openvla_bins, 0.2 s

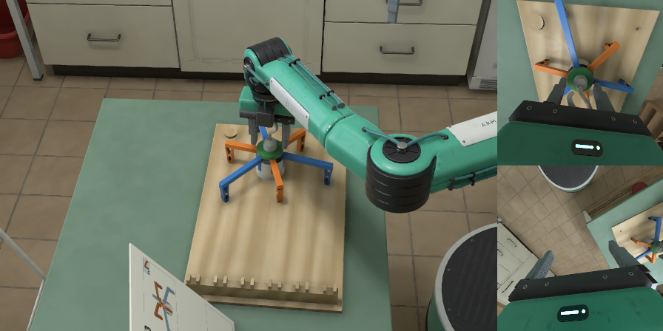R 320 -346 1581, 3 69 72, -42 67 -61, 110. L 43 -53 1552, 3 69 72, 97 14 -18, 54. Camera 2032, -3 -69 -72

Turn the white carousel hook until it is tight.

128 128 128 128 128 128 255 128 130 130 125 69 68 125
